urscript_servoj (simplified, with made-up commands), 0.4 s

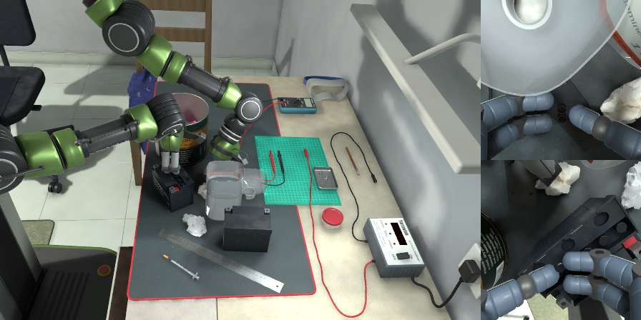R joints -36 6 85 33 -67 121, 431 96 88, 0 0 -100, -3 -100 0, 3, tips 0 -10 129, 12 10 130, -12 9 130. L joints -4 34 30 26 -95 38, 562 134 15, 0 0 -100, -77 -63 0, 14, tips 0 16 129, 12 -15 131, -12 -15 130. Torso joints 724. Base. Camera 555 -709 862, 5 74 -67, 100 0 7
right: servoj([-0.6325, 0.1130, 1.4767, 0.5696, -1.1739, 2.1204])
right: rq_move(249)
right: set_thumb([0.000, -0.010, 0.129])
right: set_index([0.012, 0.010, 0.130])
right: set_middle([-0.012, 0.009, 0.130])
left: servoj([-0.0736, 0.5933, 0.5298, 0.4609, -1.6564, 0.6696])
left: rq_move(227)
left: set_thumb([0.000, 0.016, 0.129])
left: set_index([0.012, -0.015, 0.131])
left: set_middle([-0.012, -0.015, 0.130])
set_torso([0.724])
set_base([0.000, 0.000, 0.0000])

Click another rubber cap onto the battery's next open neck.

right: servoj([-0.6338, 0.1128, 1.4729, 0.5709, -1.1686, 2.1188])
right: rq_move(253)
right: set_thumb([0.000, -0.009, 0.128])
right: set_index([0.012, 0.009, 0.130])
left: servoj([-0.0736, 0.6119, 0.4844, 0.4595, -1.6311, 0.6568])
left: rq_move(226)
left: set_index([0.012, -0.014, 0.131])
